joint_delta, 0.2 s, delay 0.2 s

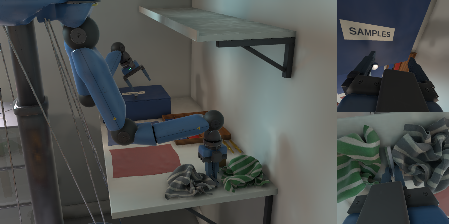R joints 13 13 89 0 -102 76, 504 -313 16, 0 0 -100, -100 -2 0, 14. L joints 46 2 129 24 -110 53, 409 433 185, 50 -3 -87, 87 -6 50, 94. Torso joints 692. Base. Camera 9 -1374 709, 28 90 -35, 95 -30 -1

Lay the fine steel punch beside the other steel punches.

R496499525500476504494 L501500500500500500500 B500500500
